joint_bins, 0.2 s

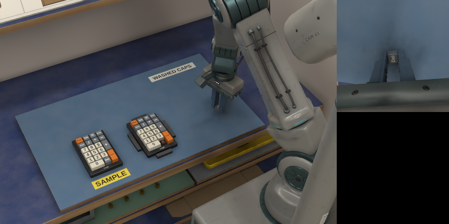R joints -24 33 -39 128 41 32 29, 448 -59 46, 1 0 -100, 97 26 1, 17. Torso joints 517. Camera -366 642 1104, 58 -38 -72, -52 -85 3

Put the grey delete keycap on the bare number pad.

121 118 125 129 113 132 121 0 128
